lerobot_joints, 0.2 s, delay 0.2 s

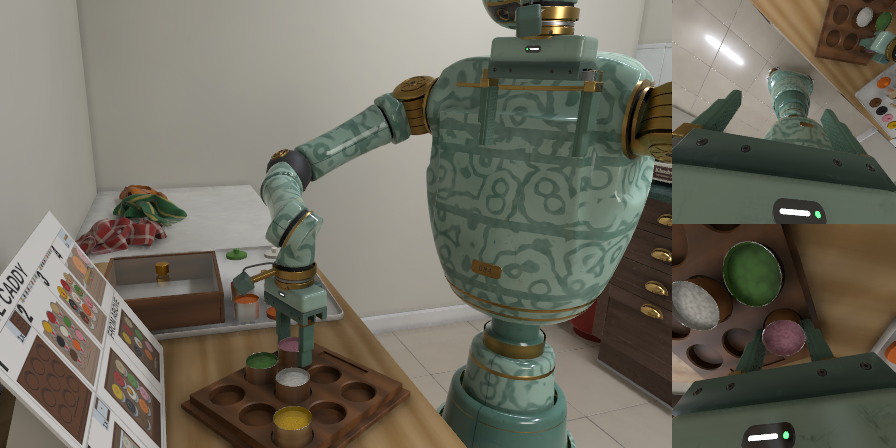R joints 66 30 -79 89 -148 103 31, 486 -147 858, 1 0 -100, -10 -100 0, 49. L joints 128 41 -88 116 -100 122 -144, 357 152 1222, 0 -1 -100, 0 -100 1, 110. Torso joints 357. Base. Camera 988 446 1296, -68 -68 -27, -71 70 2
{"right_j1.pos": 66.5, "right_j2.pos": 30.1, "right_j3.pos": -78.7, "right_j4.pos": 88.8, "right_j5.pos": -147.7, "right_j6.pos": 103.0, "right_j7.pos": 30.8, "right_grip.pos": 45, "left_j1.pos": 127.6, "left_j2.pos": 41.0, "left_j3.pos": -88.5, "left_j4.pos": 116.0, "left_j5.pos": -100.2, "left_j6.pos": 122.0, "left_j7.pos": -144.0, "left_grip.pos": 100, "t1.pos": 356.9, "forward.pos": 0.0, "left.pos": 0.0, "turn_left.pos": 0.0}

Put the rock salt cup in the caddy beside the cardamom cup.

{"right_j1.pos": 66.6, "right_j2.pos": 29.9, "right_j3.pos": -78.9, "right_j4.pos": 88.6, "right_j5.pos": -147.9, "right_j6.pos": 103.1, "right_j7.pos": 30.8, "right_grip.pos": 59, "left_j1.pos": 127.6, "left_j2.pos": 41.0, "left_j3.pos": -88.5, "left_j4.pos": 116.0, "left_j5.pos": -100.2, "left_j6.pos": 122.0, "left_j7.pos": -144.0, "left_grip.pos": 100, "t1.pos": 356.9, "forward.pos": 0.0, "left.pos": 0.0, "turn_left.pos": 0.0}
